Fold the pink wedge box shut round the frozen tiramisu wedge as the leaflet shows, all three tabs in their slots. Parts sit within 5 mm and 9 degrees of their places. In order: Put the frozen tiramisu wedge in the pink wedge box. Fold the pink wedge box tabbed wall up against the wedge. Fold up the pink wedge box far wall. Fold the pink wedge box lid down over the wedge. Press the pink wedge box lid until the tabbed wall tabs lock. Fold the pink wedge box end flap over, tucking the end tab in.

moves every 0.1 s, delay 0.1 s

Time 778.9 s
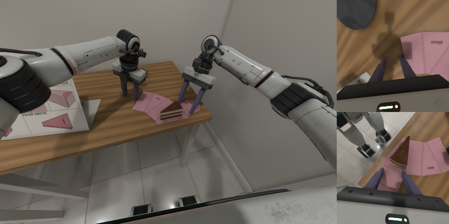C549 R516599342470590470429500570066e583554306 L447599362477597507591524466048e424531293 E491549

L507504499
L508504499
hold
L505504500
hold
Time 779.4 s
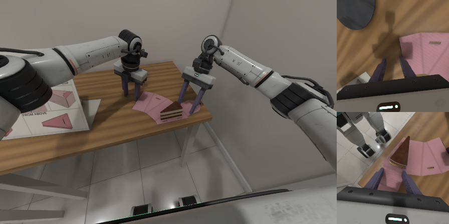C549 R516599342470591470429500570066e583554306 L448599361476597507591525467048e425531293 E491549

hold
L505504499
L506503499
L505502500
hold
L504501500
L504500500
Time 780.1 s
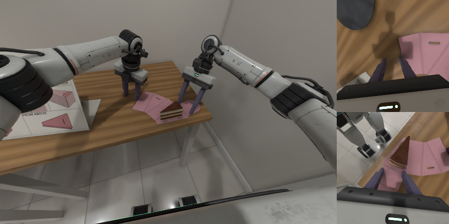C549 R516599342470590470429500570066e583554305 L449599361476597507591525467048e426531293 E491549

L504499500
L504498500
L504498500502501498500
L504498500506502497500
L503498500510503495500
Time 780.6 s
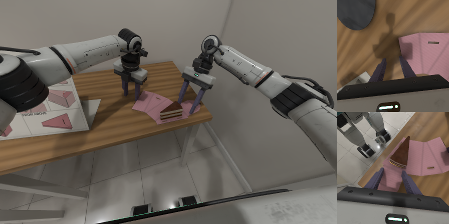C549 R516599342470590470429500570066e583554305 L449598361477597510591525467048e424531293 E491549

L503497500513504493500
L503497500514504492500
L503496500515504492500
L503496500515504492500
L503496500514504492500
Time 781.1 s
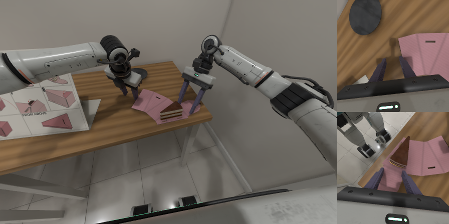C549 R516599342470590470429500570066e583554305 L449596361489592537592524468048e404530286 E491549

L504497498511500493500
L504497497509494493500
L503496496505490491500
L502494495501489489500
L503493496498492486500
